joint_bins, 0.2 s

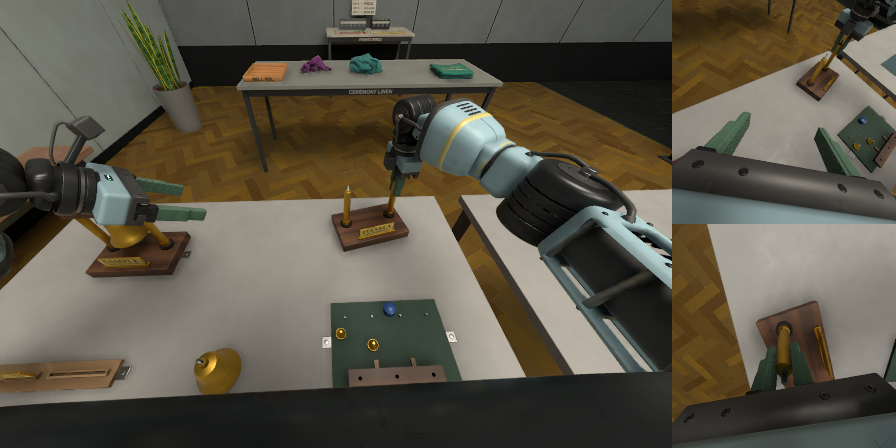R joints 104 14 -77 42 -102 92 108, 665 -196 956, 0 0 -100, -99 -14 0, 18. L joints 55 60 -15 124 -97 72 -2, 489 261 1085, 53 -55 -65, -72 -70 1, 90. Torso joints 452. Base. Camera 166 -4 1365, 67 -3 -74, -4 -100 0

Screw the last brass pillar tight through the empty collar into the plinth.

128 128 129 127 127 128 144 23 128 128 128 128 128 128 128 208 128 128 128 128
